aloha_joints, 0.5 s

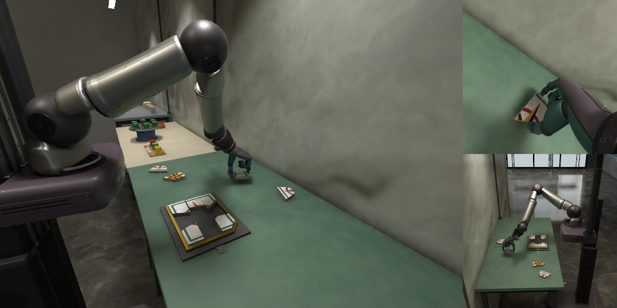R joints 16 66 50 104 57 -45 -75, 567 189 38, 2 1 -100, 100 9 2, 41, tips 15 9 124, 16 85 125, 6 43 66, -10 41 58, -21 40 53. Torso joints 778. Base. Camera 259 -557 425, 32 88 -35, 94 -34 0
[0.273, 1.145, 0.875, 1.815, 0.995, -0.779, -1.314, 0.42, 0.015, 0.009, 0.124, 0.016, 0.085, 0.125, 0.006, 0.043, 0.066, -0.010, 0.041, 0.058, -0.021, 0.040, 0.053, 0.778, 0.000, 0.000, 0.000]

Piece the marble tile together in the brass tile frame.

[0.429, 1.023, 0.910, 2.113, 1.056, -1.058, -0.903, 0.27, 0.016, 0.032, 0.121, 0.017, 0.062, 0.122, 0.006, 0.045, 0.063, -0.011, 0.042, 0.056, -0.022, 0.042, 0.051, 0.779, 0.000, 0.000, 0.000]
